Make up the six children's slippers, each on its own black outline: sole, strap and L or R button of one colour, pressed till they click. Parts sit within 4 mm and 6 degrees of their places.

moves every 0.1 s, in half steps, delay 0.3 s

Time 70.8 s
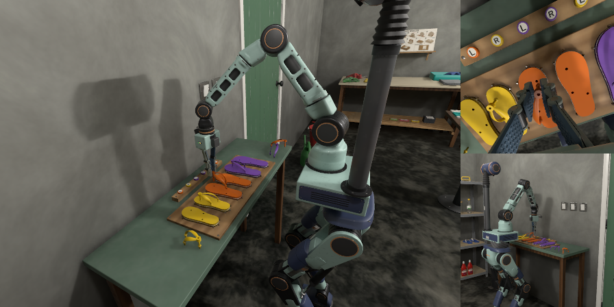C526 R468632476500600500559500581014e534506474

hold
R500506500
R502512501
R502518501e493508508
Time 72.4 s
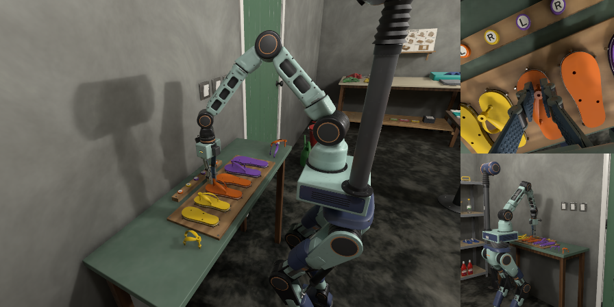C526 R468640476499600499559501581014e530509476

hold
hold
hold
R500504500
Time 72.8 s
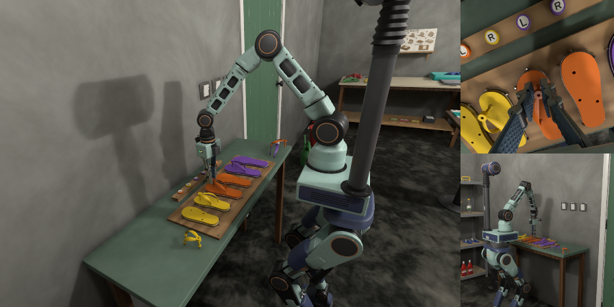C526 R468639476499600499559501581014e531508476

R498506499500500500514
R498504499
R500502500
hold
hold
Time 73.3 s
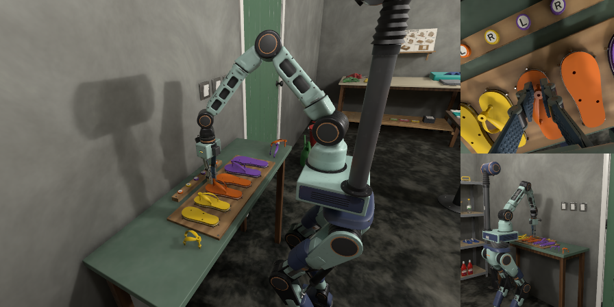C526 R468640476499600499559501581018e531508476

hold
R500480500
R499460497500496500500
R498446482500480500500
R498446461500458500506
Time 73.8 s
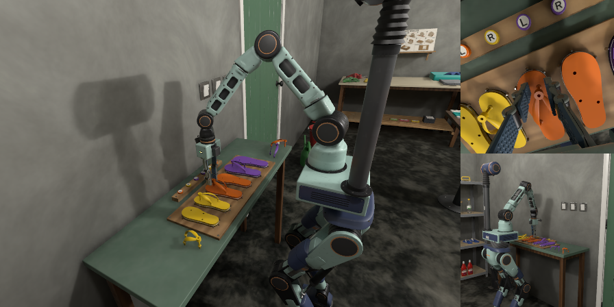C526 R468640476499600499559501581029e530508476

R498466436500432500500
R497488416500410500500
R495500408500400500500e485510501
R496502406498398499500
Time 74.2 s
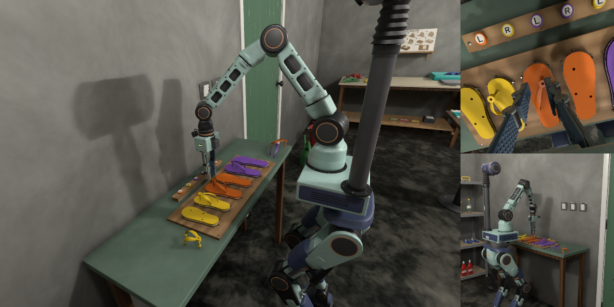C526 R467629472499600500545501589029e536504474

R495500408498400499500
R494500405498398499500
R496500406500398500500
R496500406500398500500
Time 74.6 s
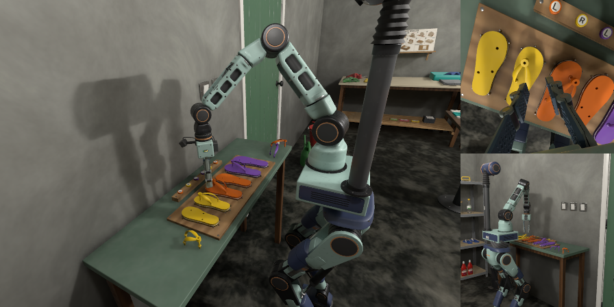C526 R467628452500600500474500596035e534505473

R495500408498400499500
R496500406497398501500e460536495
R496500406497398501500
R496500406498398499500
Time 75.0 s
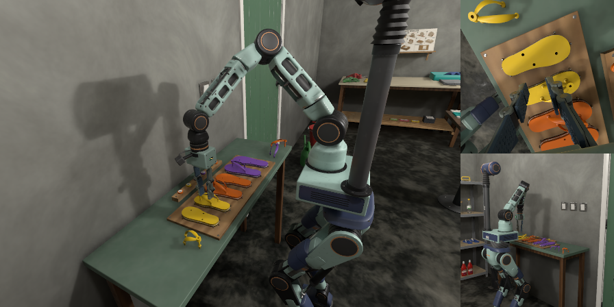C526 R466628431500600500413500550035e526509470

R495500408498398499500
R495502408497400501500
R496514418499410502500
R498528432499426502500
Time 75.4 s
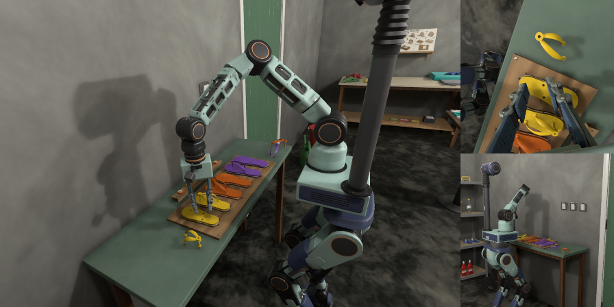C526 R464628408501600500407501464035e514520466

R500538458497454501500
R501540485498482499500
R500526500
R500508500
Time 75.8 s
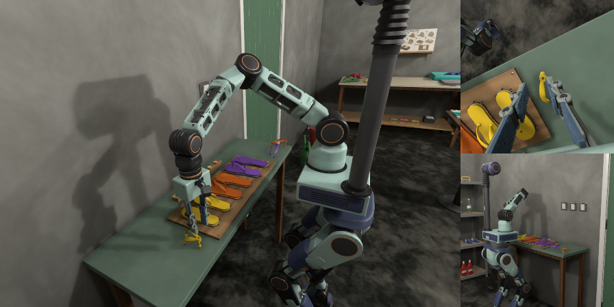C526 R464632391500600501445501416035e506529458

hold
hold
R499512502e496508505
R499522502e492514504
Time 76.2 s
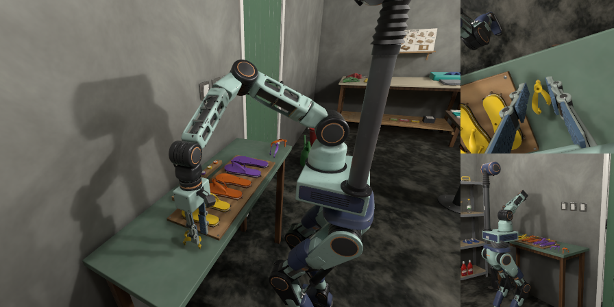C526 R464636390501600500449500414035e505531458

R499526502e492514499
R500524500500500500466e494510498
R500516500e496506499
Re499502502
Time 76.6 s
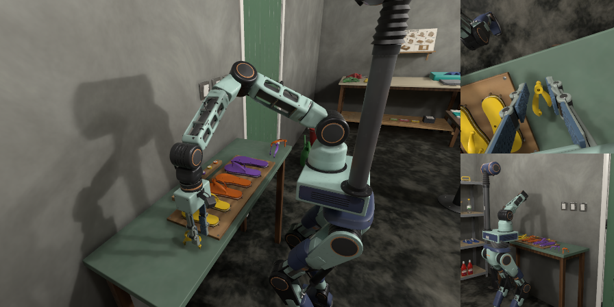C526 R464639391501600500448500414035e504532458

hold
hold
hold
R499484502500502500500
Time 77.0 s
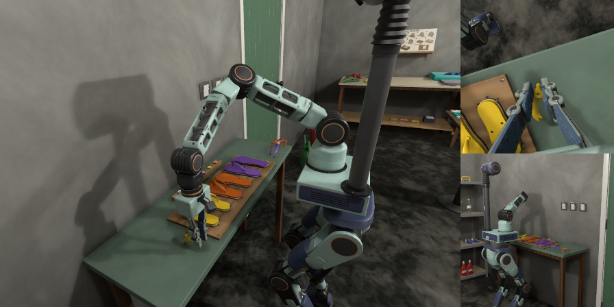C526 R463642391501600500448500414015e503534458

R499464504500508500500
R495450515500532500500
R488448528500560500500
R485462539502580501500
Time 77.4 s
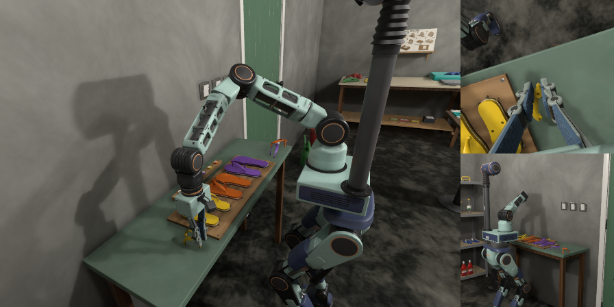C526 R463640391500600500447500415015e505532459

R483478545503592499500e522470510
R483490545501596498500e518478508
R484494547500598500500e520476505
R484494547502596501500e521476501
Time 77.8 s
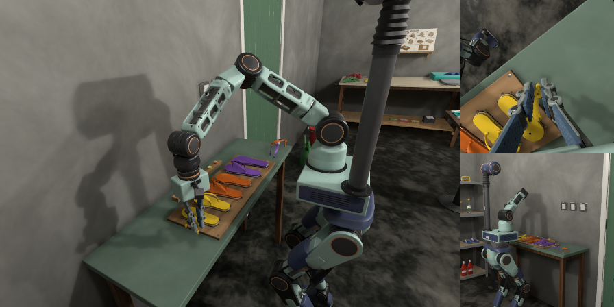C526 R461630398500600500414500450015e510523461

R483494545502596501500e518478498
R483494545502596501500
R482494547502596501500
R482494547500596500500
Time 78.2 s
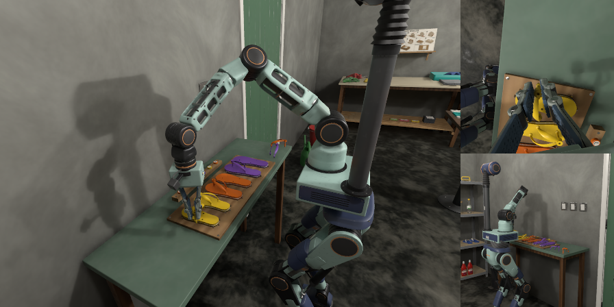C526 R458629407500600500401500513015e514520461

R483494545500596500500
R483494545502596501500
R482494547502598501500
R485496545500596500500e507492498
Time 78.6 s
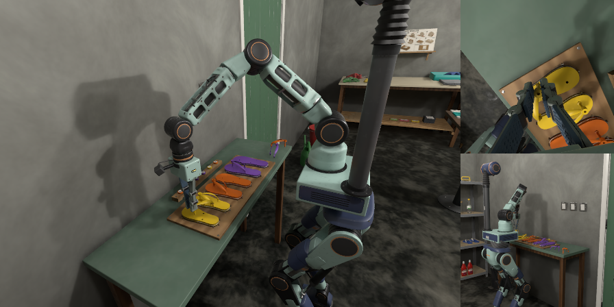C526 R454627417500600499436500577015e517515460

R484500547500596500500e504496499
R483512543502588501500e497502495
R486524535502576501500e492506491
R492534523502550501500
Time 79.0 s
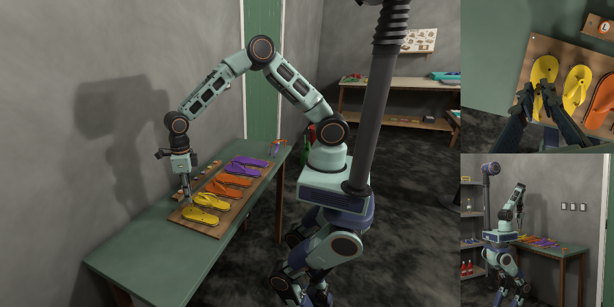C526 R450626429499600499514501599015e520512459

R497534509500520500500
R499522502500504500500
hold
hold
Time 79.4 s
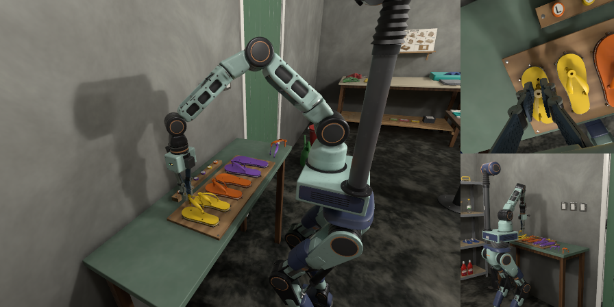C526 R447631435499600500557500582015e518514457

R502498501500500500500
R502500501
R501506498
R501514498
R501520498
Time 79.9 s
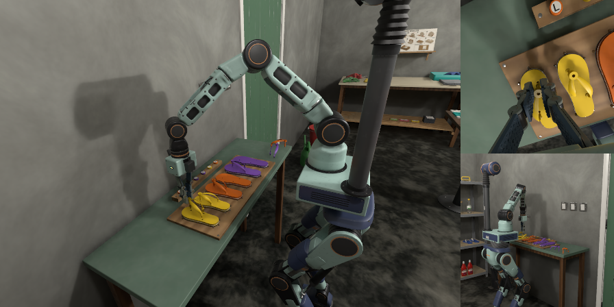C526 R447634435499600500558500581015e517515457

R500522500499500502500
R500526500
R500526500
R500528500
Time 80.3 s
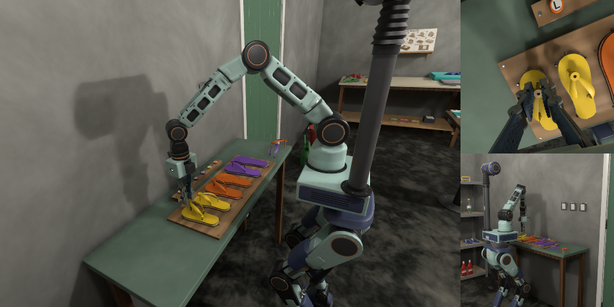C526 R447636435499600500558500581015e516516457

R500536500
R500538500
hold
R500526500
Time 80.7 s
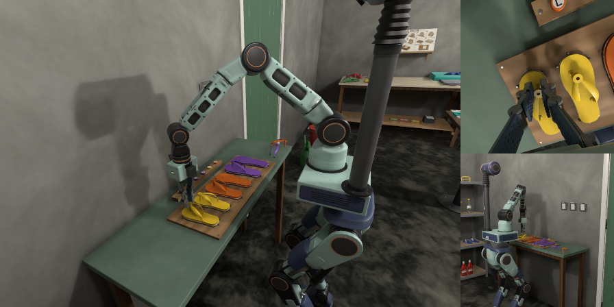C526 R447639435498600500558501581014e515517457

R500514500
R500504500
R500498500
R500496500
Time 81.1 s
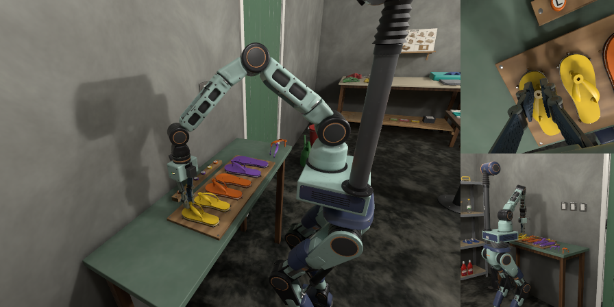C526 R447639435498600500558501581014e515517457

hold
hold
hold
R500496500
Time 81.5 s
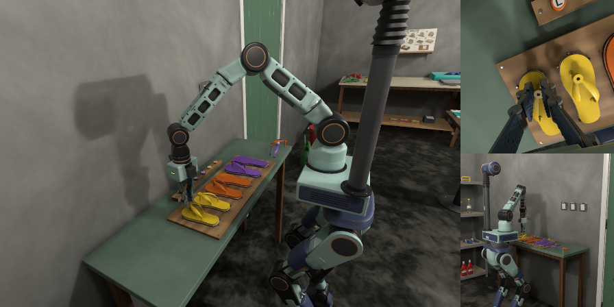C526 R447639435498600500558501581014e515517457

R500494500
hold
hold
hold
R498504499
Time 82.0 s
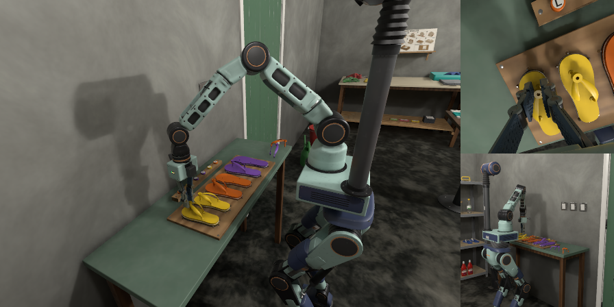C526 R447638435498600500558501581014e516516457

R498510499500500500514
R497508501
hold
hold
hold
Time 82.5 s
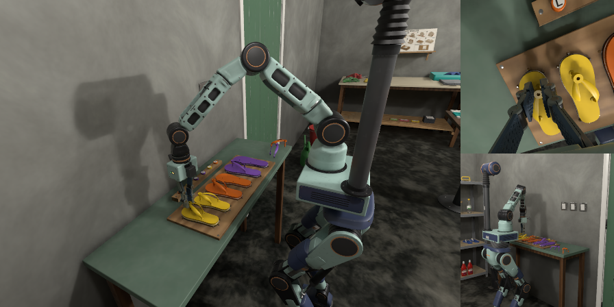C526 R447639435498600500558501581016e515517457

hold
R501484498
R502464501
R511446512500506500500
R523444527501516498505
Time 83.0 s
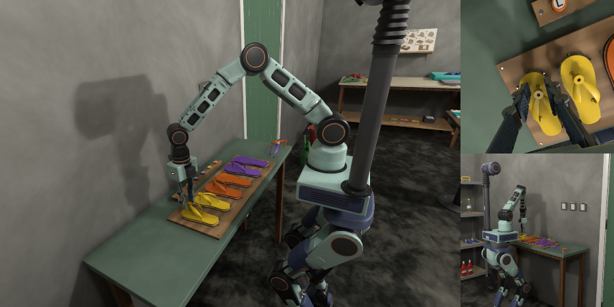C526 R447639435498600500558501581029e516517457

R544462551501530498500
R565488575500542500500
R577498590500550500500e558460528
R584500596501554498500
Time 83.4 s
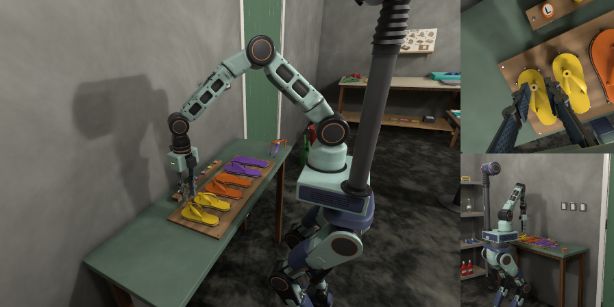C526 R450629438498600500563501578029e521511457

R585500597501556498500
R585500597501556498500
R587500599501556498500
R585500599501556498500
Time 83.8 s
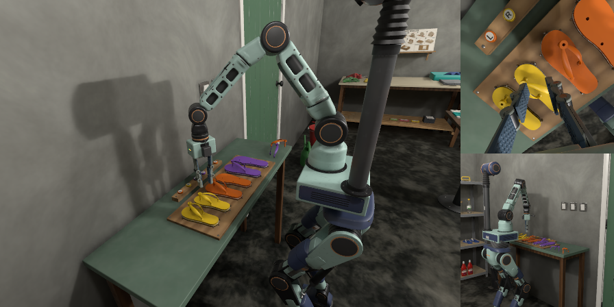C526 R466628456498600501587501550034e534502462

R583500598501554498500
R585500599501554498500
R585500599501556498500
R585500597501556498500
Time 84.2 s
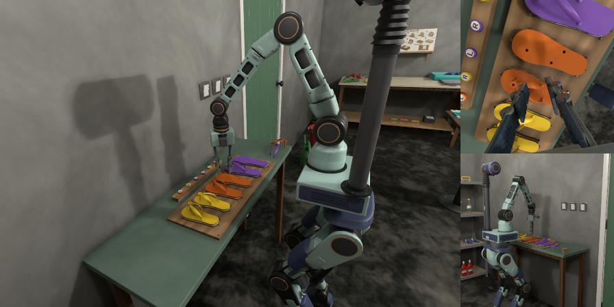C526 R485628478499600501600501509034e546496465

R584500596501556498500
R584500596501554498500
R584500596501554498500
R583500598501556498500
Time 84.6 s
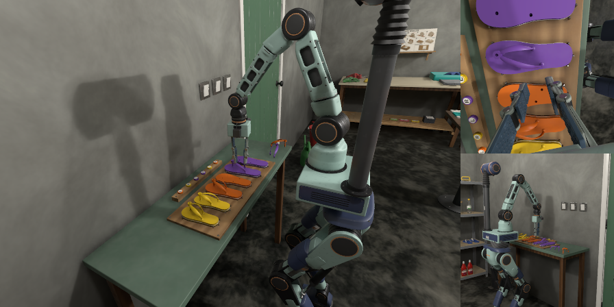C526 R507628503499600500592501461034e556493469

R585502599503556499500e517508537
R585502599503556499500
R585500599501554498500
R583500598501554498500
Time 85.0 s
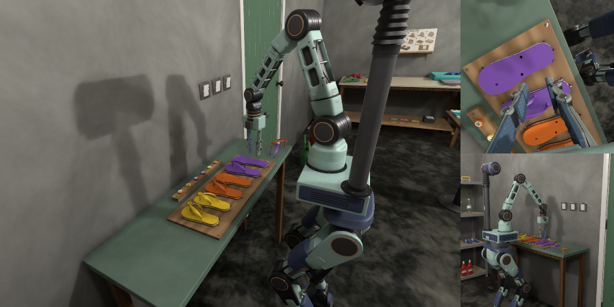C526 R523628521500600500572500430034e559493474

R584502596503554499500
R585500599503556499500
R585500599501556498500
R585502599500556500500
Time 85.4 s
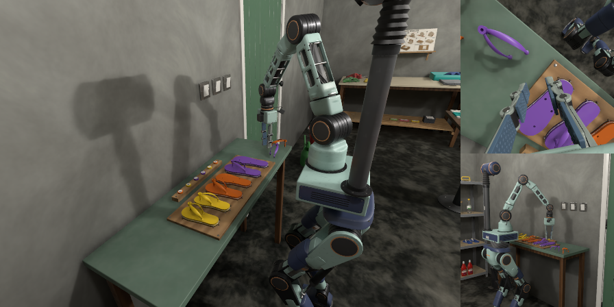C526 R542628543500600499537499407034e562497484

R583502598503554499500
R577502590503550499500e517538556
R562514572503542499500
R545530553502530501500
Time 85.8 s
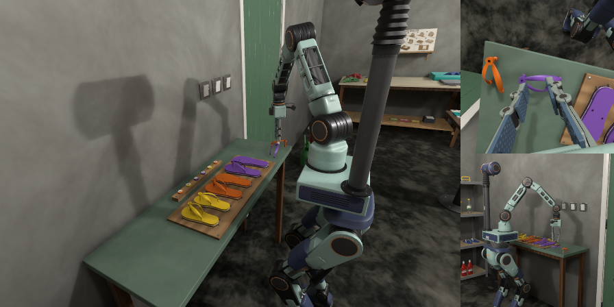C526 R561628565500600499494499400034e563504497

R524538529503516499500
R508538509
R500524500
hold
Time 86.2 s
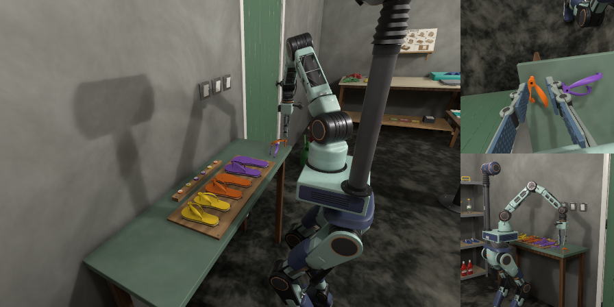C526 R576631581500600499463499407034e566513509

hold
R498500499500500500500
R500502500
R500512500
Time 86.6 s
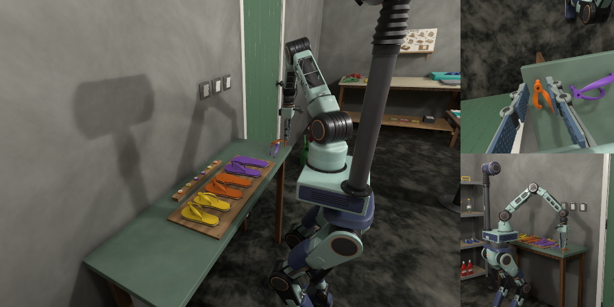C526 R577636583500600500460500408034e566516512

R502520501
R502524501
R499522502500498500467
R499516502
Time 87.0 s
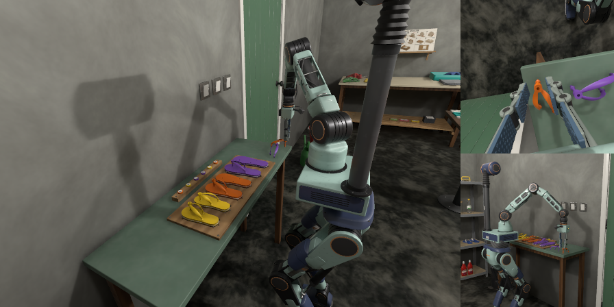C526 R577637583500600500460500408034e566516512

hold
hold
hold
hold
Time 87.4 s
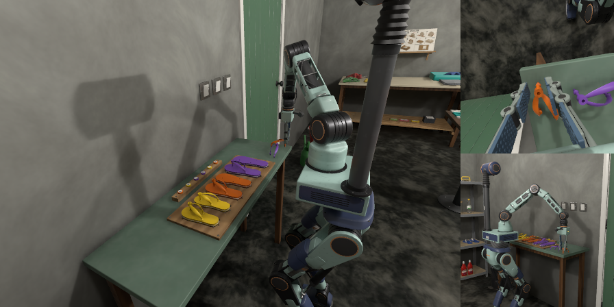C526 R577642583500600500461500408021e566518514

hold
hold
R499482497
R495458496500496500500
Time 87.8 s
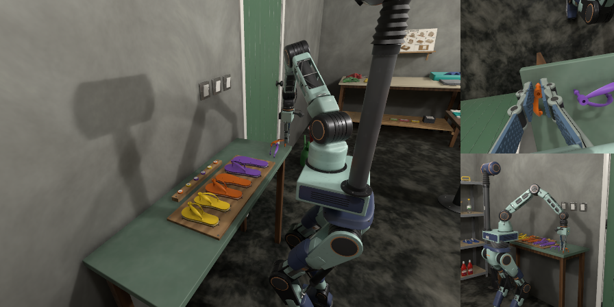C526 R577642583500600500461500408015e566518514

R482432483500484500500
R463418466500468500500
R437434443500442500500
R415464420498422499500
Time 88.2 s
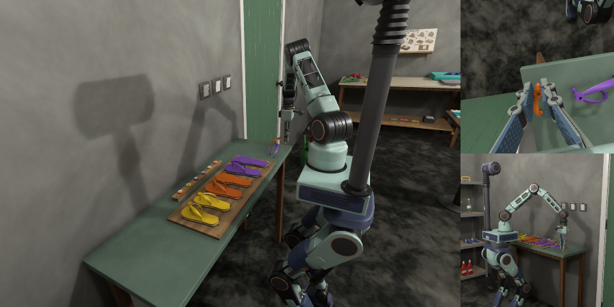C526 R577638583500600500462500407014e566516512

R403486412498412499500
R400494409497410501500
R402498410497410501500e501474454
R402498408497410501500
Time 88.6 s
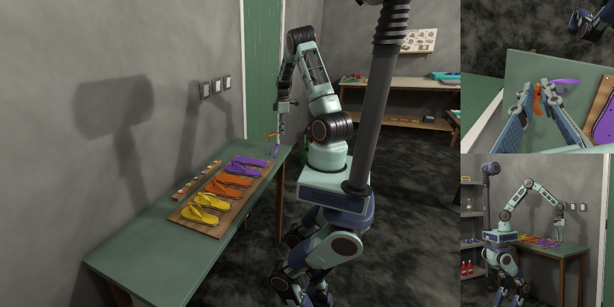C526 R563624570500600501502501400014e565504498

R402498410497410501500
R402498410497412501500
R400500409498410499500
R402498410499412502500
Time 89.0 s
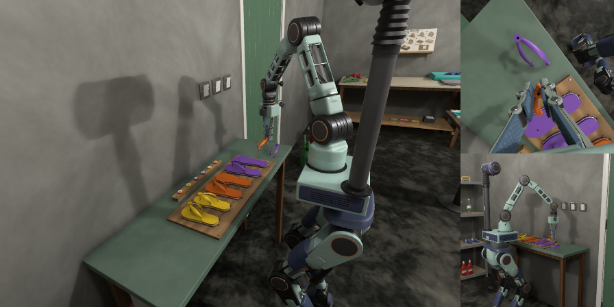C526 R539623548500600501572500431014e563496484

R402498410499412502500
R402498410497410501500
R401498412497410501500
R399500411497410501500
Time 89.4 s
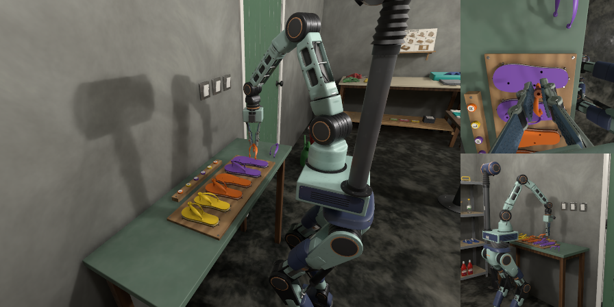C526 R519623530500600501599500485014e560495479

R404502410497412501500
R404506415499414502500e463518511
R418524426499426502500
R436544440499442502500
